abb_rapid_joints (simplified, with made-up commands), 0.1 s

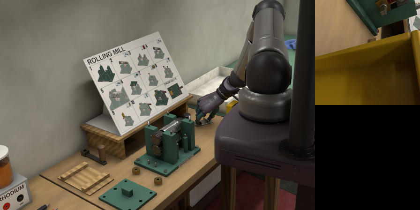R joints 74 78 17 71 -136 -44 9, 430 -426 19, 39 -26 -88, 56 83 0, 24, tips 14 22 124, 15 78 125, 6 43 74, -10 40 66, -21 39 60. Torso joints 859. Camera -195 950 798, 48 -77 -42, -86 -50 -6
MoveAbsJ [73.6,78.0,16.6,71.0,-136.3,-44.0,9.2], v10, fine, tool0;
g_MoveTo 23.7;
Set_thumb [14.3,21.9,124.4];
Set_index [14.8,77.7,125.3];
Set_middle [6.0,43.5,74.2];
Set_ring [-9.7,39.8,66.0];
Set_little [-21.1,38.9,59.8];
Set_torso [858.8];

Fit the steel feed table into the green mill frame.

MoveAbsJ [73.5,78.1,16.6,70.9,-136.3,-43.9,9.2], v10, fine, tool0;
g_MoveTo 16.5;
Set_thumb [15.3,27.7,123.5];
Set_index [15.9,71.7,125.3];
Set_middle [5.8,43.6,74.0];
Set_little [-21.0,38.9,59.5];
